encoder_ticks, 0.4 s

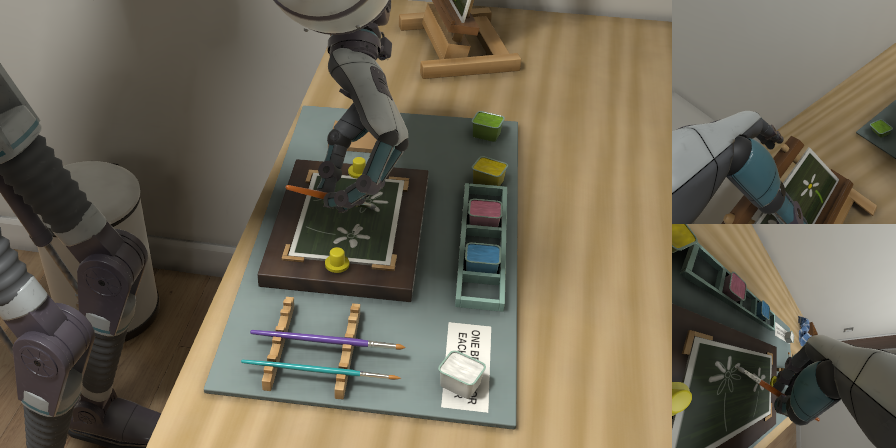R joints 119 13 -127 108 -103 106 -64, 561 -101 95, -36 -53 -76, 83 -56 -1, 4, tips 22 44 153, 34 68 155, 9 69 154. L joints 35 44 11 116 45 -93 11, 636 472 222, 0 0 -100, -100 0 0, 119, tips 21 13 152, 30 -130 154, 6 -130 154. Torso joints 492. Camera 833 -976 781, -23 74 -63, 96 29 -1
3403,2194,603,3280,875,3251,1318,4,22,44,153,34,68,155,9,69,154,2449,2552,2177,3372,2561,985,2169,119,21,13,152,30,-130,154,6,-130,154,492

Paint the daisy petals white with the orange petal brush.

3405,2189,610,3287,884,3258,1326,0,24,60,148,32,59,151,8,61,150,2449,2552,2177,3373,2561,985,2169,119,21,13,152,30,-130,154,6,-130,154,492
